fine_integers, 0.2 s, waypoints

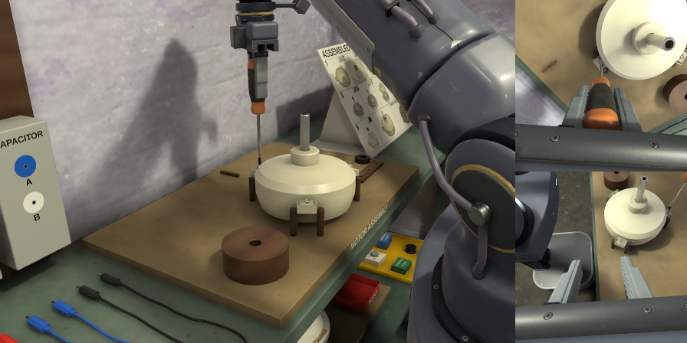R 330 -341 277, 1 70 -71, 100 0 1, 46. L 535 -124 235, 0 0 -100, -76 65 0, 29. Base. Camera 60 577 405, 53 -77 -37, -83 -56 -3
33029,-34149,27744,-17650,-17688,-7310,4644,53496,-12389,23514,13074,-28536,-15,2888,0,0,0

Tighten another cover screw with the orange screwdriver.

32993,-34114,27720,-17648,-17695,-7331,4644,53609,-12508,23534,19588,-24524,-27,41,9,-2,0
